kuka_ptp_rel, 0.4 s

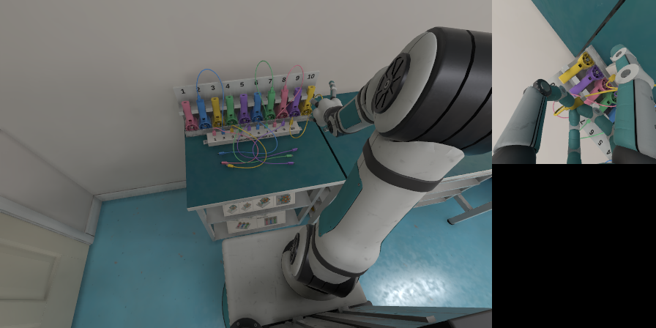R joints 29 9 134 -31 -24 -73, 595 -231 209, 83 -22 -51, 21 97 -7, 10, tips 0 -13 132, 89 -29 145, 7 11 133, -7 11 133, -89 -29 145. Torso joints 622. Base. Head -10 56. Camera 11 174 756, 55 -10 -83, -17 -99 0

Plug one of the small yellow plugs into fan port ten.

PTP_REL {A1 8.65, A2 19.86, A3 -16.17, A4 -20.98, A5 -28.75, A6 6.94}
GRIP(0.0)
